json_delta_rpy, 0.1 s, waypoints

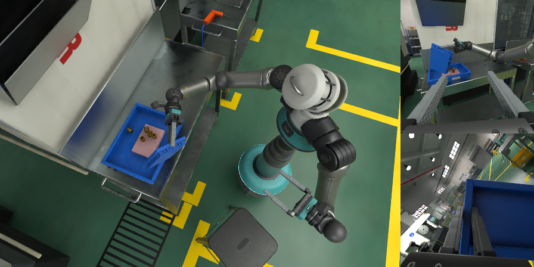R 555 -102 1133, 38 93 4, 47 -15 -87, 15. L 267 183 1139, 39 -92 -7, -92 -40 5, 80. Camera 564 253 1983, -14 -38 -91, -92 39 -2

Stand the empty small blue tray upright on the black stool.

{"right": {"position": {"x": -20.6, "y": 31.9, "z": -1.3}, "rotation": {"roll": -5.5, "pitch": -5.3, "yaw": 6.3}, "grip": 0.00}, "left": {"position": {"x": 0.1, "y": 0.8, "z": -0.6}}}
